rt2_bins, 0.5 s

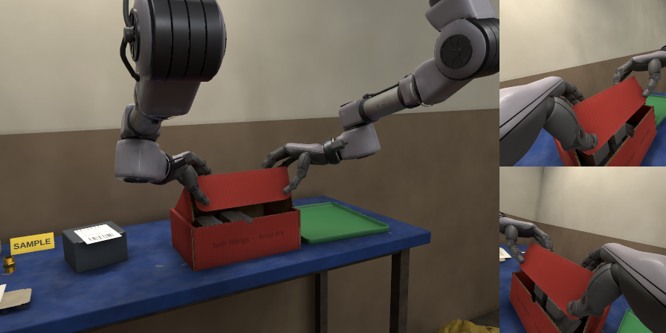R 291 -110 176, 21 61 -76, 80 35 50, 66, tips 16 8 125, 24 88 125, 5 90 125, -15 97 122, -37 88 109. L 291 74 176, 22 -61 -76, -80 34 -50, 63, tips 16 -10 124, 24 -87 125, 5 -88 125, -15 -97 122, -35 -82 110. Base. Camera -540 352 367, 89 -42 -16, -43 -90 -3

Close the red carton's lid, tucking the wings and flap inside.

0 129 127 112 127 119 128 148 128 132 127 128 124 128 128 123 127 128 127 128 128 128 128 129 129 111 128 120 128 149 128 125 128 127 130 128 128 131 128 128 129 128 128 131 128 128 128 128
